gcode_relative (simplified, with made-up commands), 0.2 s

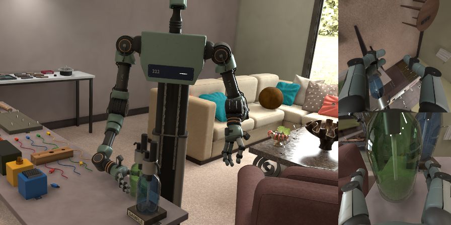R 471 -68 56, 48 87 -10, 88 -48 0, 126, tips 0 -75 145, 12 74 146, -12 75 146. L 493 319 213, 58 5 -81, 70 47 53, 39, tips 0 29 146, 12 -28 147, -12 -28 147. Base. Camera 1736 165 720, -96 -9 -26, -12 99 7

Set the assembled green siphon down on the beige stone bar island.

T1 G91 G1 X-12.1 Y-23.4 Z4.6
T2 G91 G1 X-0.2 Y-0.3 Z0.2 A0.0 B0.0 C0.0 S39.2
